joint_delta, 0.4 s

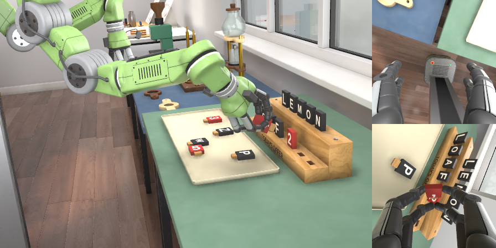R joints 50 -1 33 69 75 -102 -40, 524 -459 111, 68 26 -69, 62 31 72, 31, tips 18 -23 147, 18 23 146, -18 7 141, -18 -7 141. L joints -4 -57 79 91 128 140 -134, 346 169 147, 6 -5 -100, 10 -99 5, 126, tips 18 74 147, 18 -74 147, -18 -74 147, -18 74 147. Torso joints 761. Base. Camera -14 -1406 460, 33 89 -31, 93 -36 -8

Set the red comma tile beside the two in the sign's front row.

R504472543485440611840485t500513496i500481494m500499500r500501500 B500500500
